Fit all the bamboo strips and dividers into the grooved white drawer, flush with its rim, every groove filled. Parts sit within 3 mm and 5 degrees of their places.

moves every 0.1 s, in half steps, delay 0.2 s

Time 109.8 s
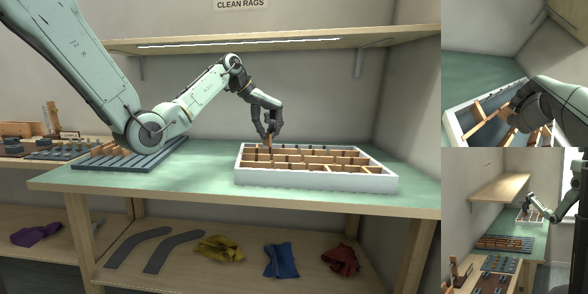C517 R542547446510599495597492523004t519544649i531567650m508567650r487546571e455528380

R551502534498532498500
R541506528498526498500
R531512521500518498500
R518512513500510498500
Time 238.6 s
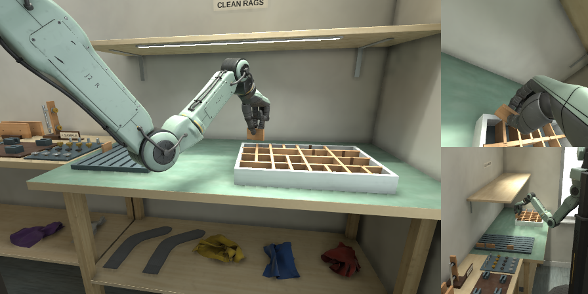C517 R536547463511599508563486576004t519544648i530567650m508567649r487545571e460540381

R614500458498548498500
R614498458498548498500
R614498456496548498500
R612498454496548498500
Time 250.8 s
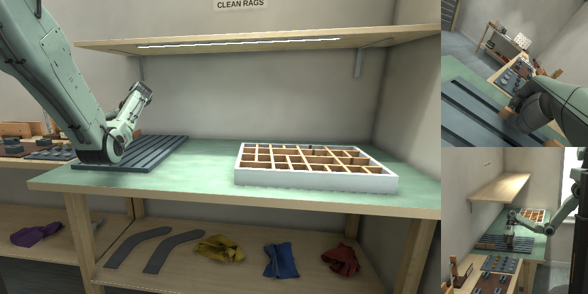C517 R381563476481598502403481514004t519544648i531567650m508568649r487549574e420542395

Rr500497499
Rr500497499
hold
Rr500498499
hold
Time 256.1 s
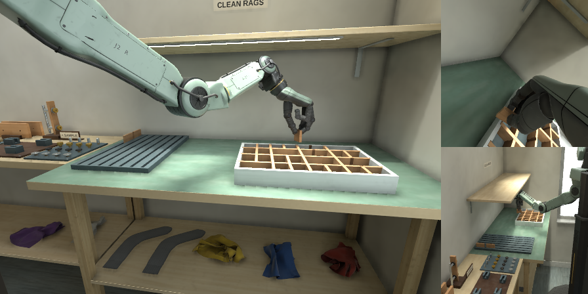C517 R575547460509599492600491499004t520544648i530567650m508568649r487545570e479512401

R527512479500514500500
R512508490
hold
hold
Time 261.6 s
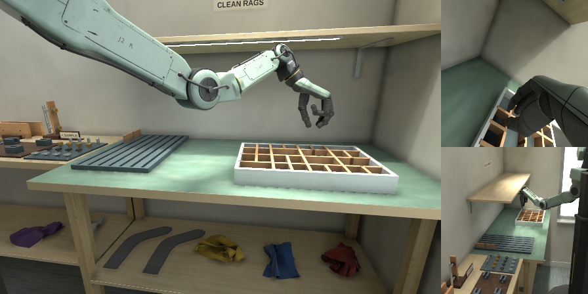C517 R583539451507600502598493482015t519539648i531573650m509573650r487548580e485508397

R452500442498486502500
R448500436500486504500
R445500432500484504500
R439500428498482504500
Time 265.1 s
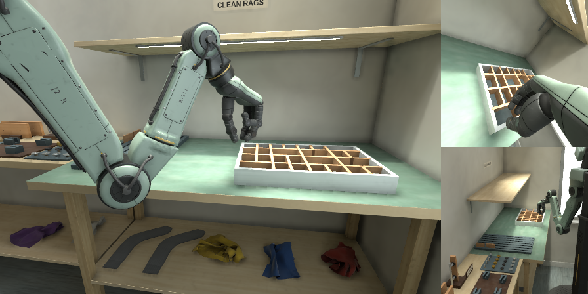C517 R513539407500600500583500555015t519539648i531573650m509573650r487548580e449552360

B500500563
B500500564
B500500566
B500500567
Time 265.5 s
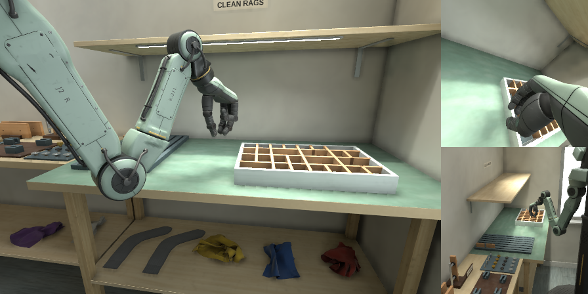C517 R496539427500600500571500570015t519539648i531573650m509573650r487548580e442552369

B500500567
B500500566
B500500565
B500500563
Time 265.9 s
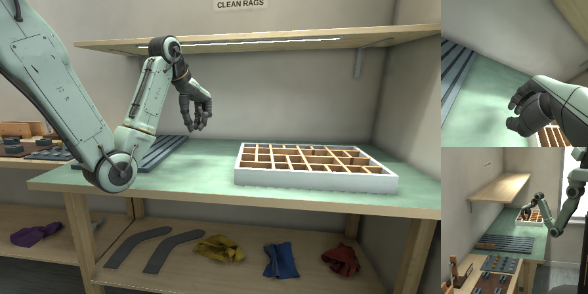C517 R474539445500600500555500583015t519539648i531573650m509573650r487548580e434552377

B500500560
B500500556
B500500552
B500500547
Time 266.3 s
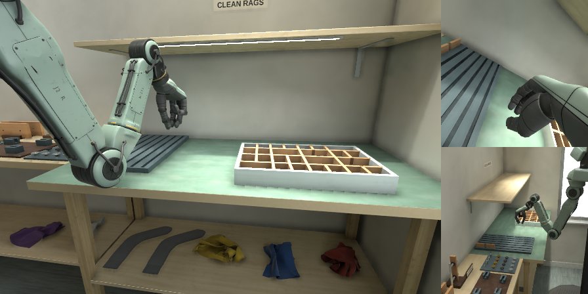C517 R451539457500600500538500592015t519539648i531573650m509573650r487548580e424552382

B500500542
B500500537
R502498500 B500500530
B500500524
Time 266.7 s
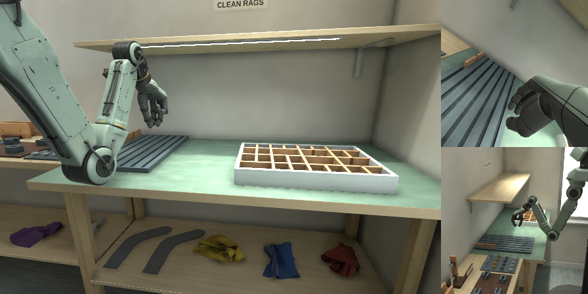C517 R433539463500600500525500597015t519539648i531573650m509573650r487548580e417552385

R502500500 B500500518
B500500511
hold
hold
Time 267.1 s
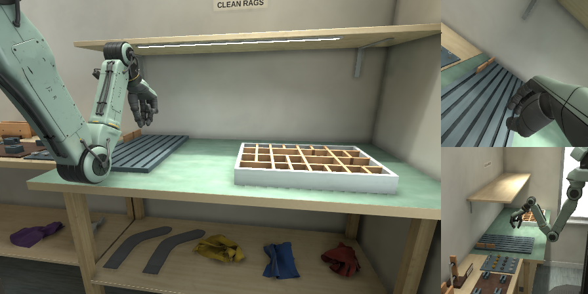C517 R424539465500600500518500598015t519539648i531573650m509573650r487548580e412552387

hold
R507504516500496500500 B500500500
R517508535502490500500
R528512555502486500500
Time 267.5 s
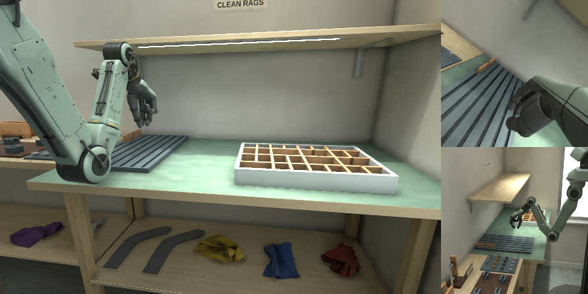C517 R424539465500600500517500598015t519539648i531573650m509573650r487548580e412552387

R535516573502480500500
R543520592504476500500
R546522602506472500500
R538522602506466500500
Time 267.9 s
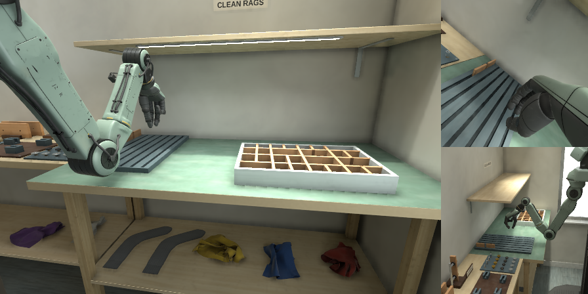C517 R431542479500600501504499600015t519539648i531573650m509573650r487548580e416549392

R528520599506464500500
R510518594508460500500
R493516588510456502500
R475514577510452502500
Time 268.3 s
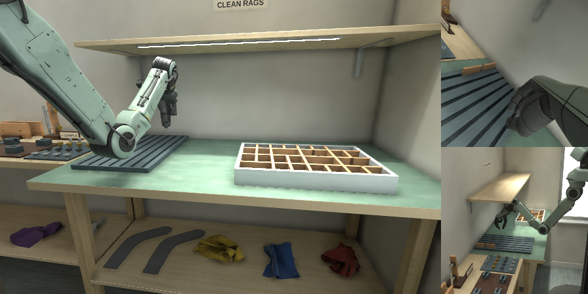C517 R438547502499600503478497598015t519539648i531573650m509573650r487548580e424541404

R454510562508448502500
R430508545508446504500
R413506529508444504500
R403504514508444504500
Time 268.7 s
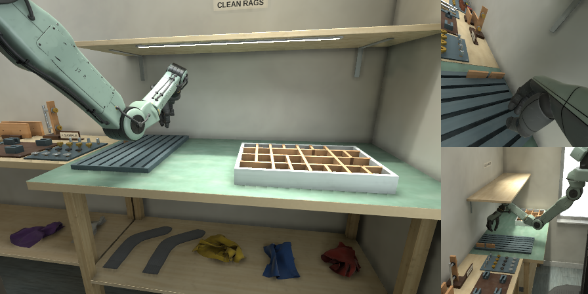C517 R431550517495600507443491582015t519539648i531573650m509573650r487548580e428531417

R398502502506444506500
R396500494504446506500
R400500488504450506500
R411502485502454506500
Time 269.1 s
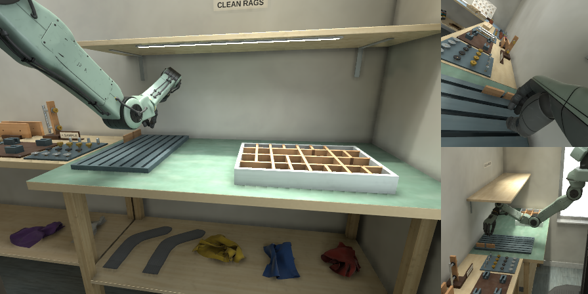C517 R409550520488599507415486550015t519539648i531573650m509573650r487548580e424525425

R427502485500462506500
R444506488500470506500
R462512493500480504500
R478514495500490502500
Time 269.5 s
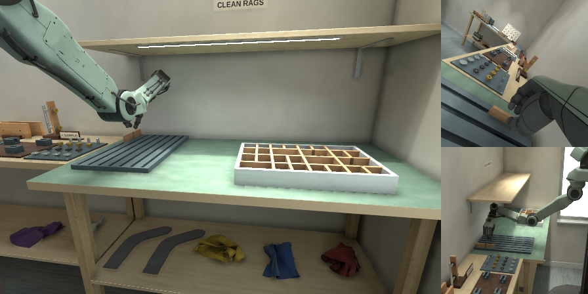C517 R391551517482598504404482520015t519539648i531573650m509573650r487548580e418520431

hold
hold
R500500500500500500500
R500500500
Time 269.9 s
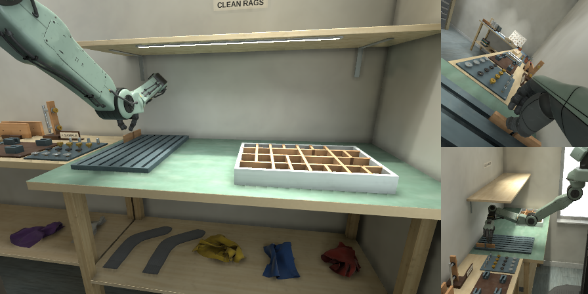C517 R386553516481598503403481513015t519539648i531573650m509573650r487548580e416518432

R500506500
R500516500
R500526500
R500526500
R500524498
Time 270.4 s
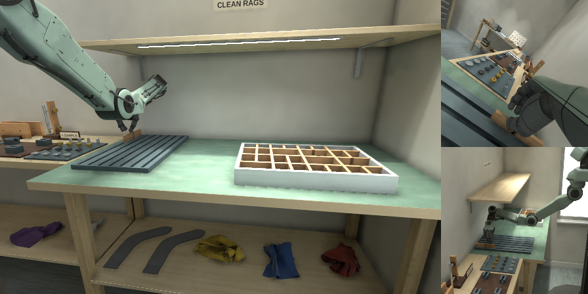C517 R386556516481598503403481513015t519539648i531573650m509573650r487548580e416518432

R500524498
R500520500
R500512500
R500506500
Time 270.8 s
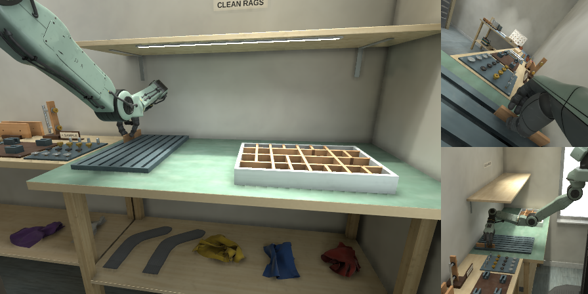C517 R386561516481598502403481513015t519539648i531573650m509573650r487548580e416519431

R500504500
hold
hold
hold
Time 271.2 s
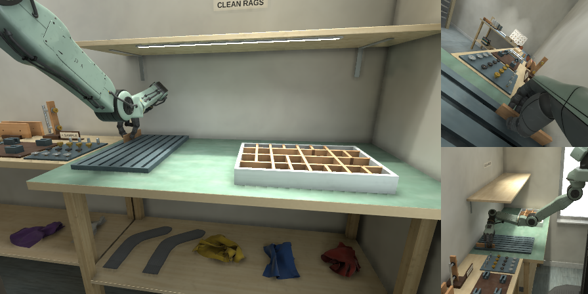C517 R386563516481598503403481513015t519539648i531573650m509573650r487548580e416520431

hold
hold
R498500500
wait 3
Rt500503500i500498500m499497500
Rt500505500i500496500m499495500
Rm500495500
Rt500504500i500496500m500495500
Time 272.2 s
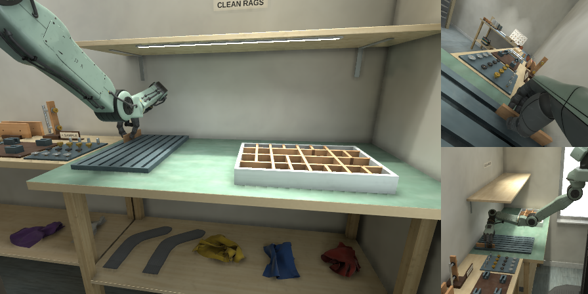C517 R386563516481598503403481513014t519539648i531573650m508573650r487548580e415520431

Rt500499500i500496500m500499500
Ri500495500
Rt501506498i500499499m500497498
Rt501513496i499498498m500494497r500500497
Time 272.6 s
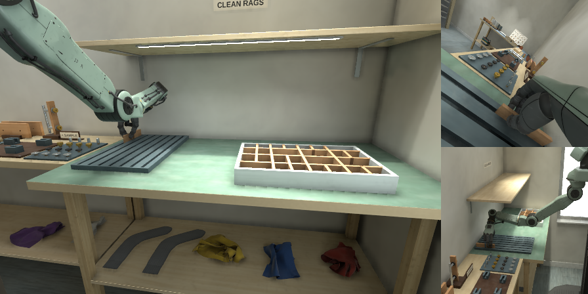C517 R386563516481598503403481513007t519542649i531569650m508568650r487548580e415520431

Rt502518495i499496498m500492497r500500496
Rt501515495i499494498
Rr500500497
Rm499492496r500500497
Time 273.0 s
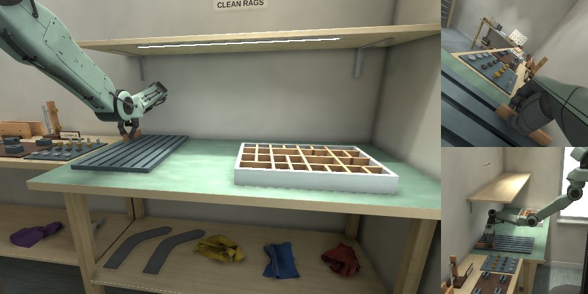C517 R386563516481598503403481513004t520544648i531568649m509568650r487548577e415520431

Rr500500497
Rr500501497
Rr500501497
Rr500497499
Rr500497499
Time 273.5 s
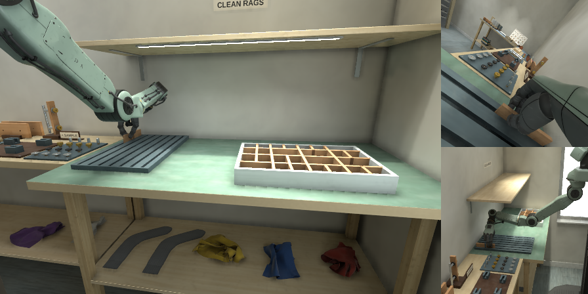C517 R386563516481598503403481513004t520544648i531568650m509567650r487549572e415520431

hold
Rr500499500
Rr500499500
hold
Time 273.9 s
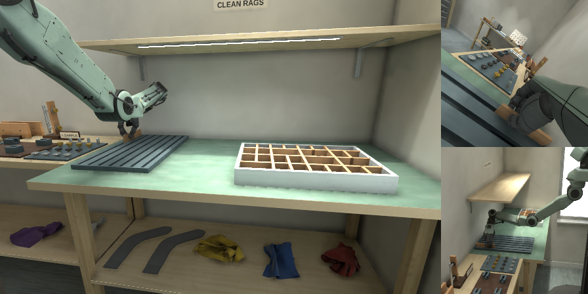C517 R386563516481598503403481513004t520544648i531568650m509567650r487545571e415520431

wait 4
Rt500502500i499499500m499498500r500503509
Rt501508498i499497499m499496498r500503506
Rt501514496i499494498m499493497r500503501
Rt501515495r500500496
Rt501515495i499493498m500492497r500500497
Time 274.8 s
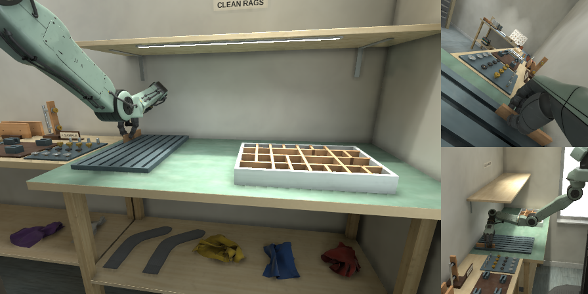C517 R386563516481598503403481513005t520544649i530568650m508568650r487548577e415520431

Rr500501497
Rr500498499
Rm499492496r500497499
Rr500497499
hold
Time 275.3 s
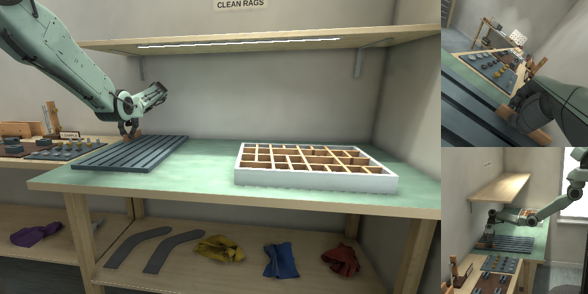C517 R386563516481598503403481513004t520544648i531568650m509567650r487548572e415520431

hold
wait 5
R500496500
R500490500
R500482500
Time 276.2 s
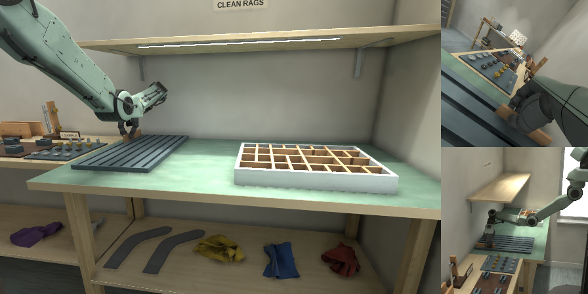C517 R386563516481598503403481513004t520544648i531568650m508567650r487546571e415520431

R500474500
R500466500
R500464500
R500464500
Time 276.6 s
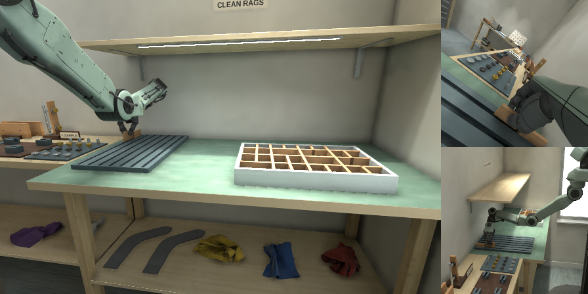C517 R386558516481598503403481513004t520544648i531568650m508567650r487546571e415519431

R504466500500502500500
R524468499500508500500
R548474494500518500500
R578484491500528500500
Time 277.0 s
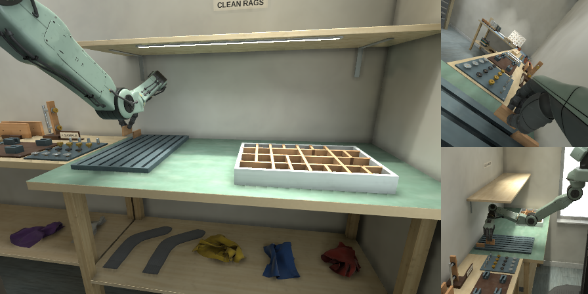C517 R387550516481598503403481515000t520549647i530565649m508564649r487546571e416518432

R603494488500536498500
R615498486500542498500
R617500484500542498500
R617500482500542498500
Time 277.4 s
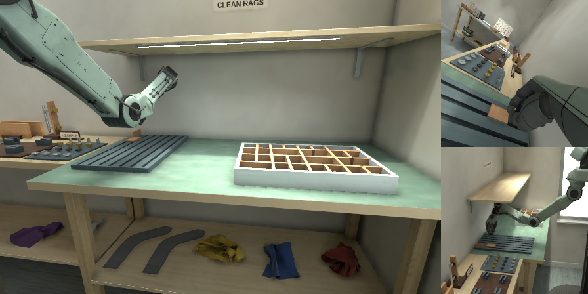C517 R406547514483598508409481537000t520552646i530564649m508563648r487546571e423524426

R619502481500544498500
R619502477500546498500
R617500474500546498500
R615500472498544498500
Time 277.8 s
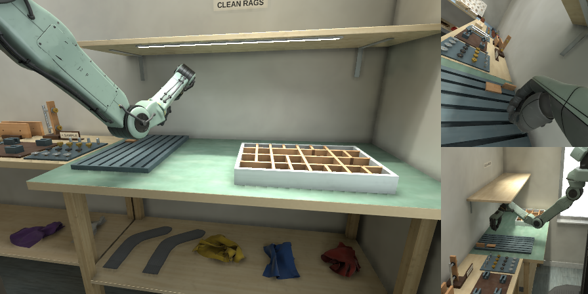C517 R433547510487598513427482565000t520552646i530564649m508563648r487546571e432530416

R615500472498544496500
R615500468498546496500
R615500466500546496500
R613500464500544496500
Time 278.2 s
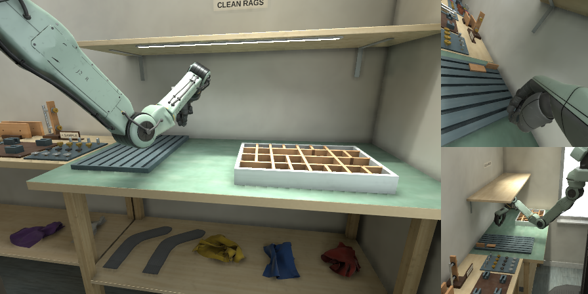C517 R459547504494599516454483587000t520552646i530564649m508563648r487546571e439534408

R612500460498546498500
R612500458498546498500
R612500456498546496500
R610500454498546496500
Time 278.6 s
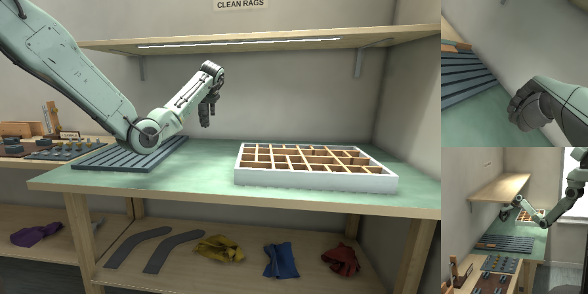C517 R485547495500599516487484598000t520552646i530564649m508563648r487546571e444537400

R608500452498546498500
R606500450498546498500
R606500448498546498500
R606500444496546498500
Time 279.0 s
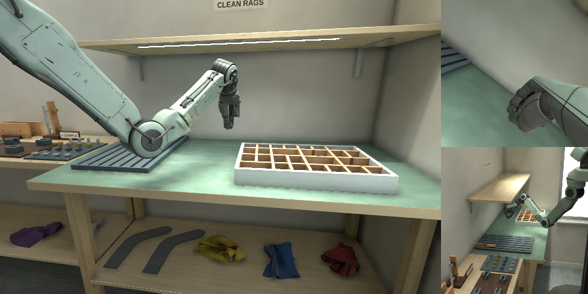C517 R510547484506599514522485596000t520552646i530564649m508563648r487546571e449537395

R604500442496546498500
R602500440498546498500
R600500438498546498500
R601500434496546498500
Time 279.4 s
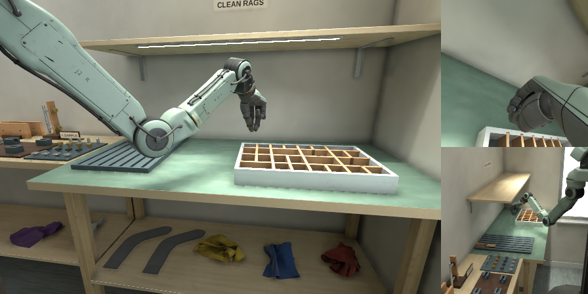C517 R534547471510599509554486583000t520552646i530564649m508563648r487546571e455535392

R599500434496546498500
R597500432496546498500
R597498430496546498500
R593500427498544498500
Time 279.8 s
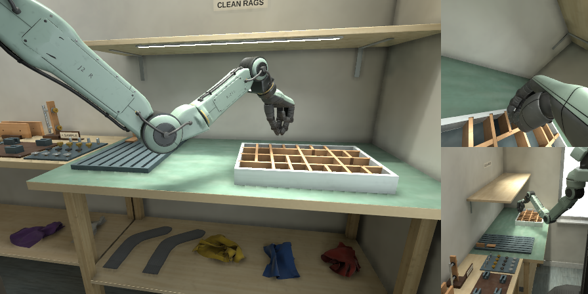C517 R556547455513599504580488559000t520552646i530564649m508563648r487546571e462532389

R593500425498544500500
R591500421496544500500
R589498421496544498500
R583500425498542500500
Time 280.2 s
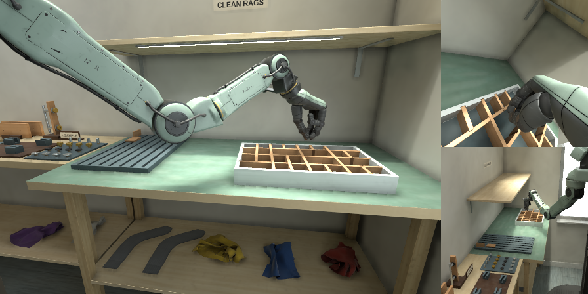C517 R577547438512599498595489529000t520552646i530564649m508563648r487546571e470525388

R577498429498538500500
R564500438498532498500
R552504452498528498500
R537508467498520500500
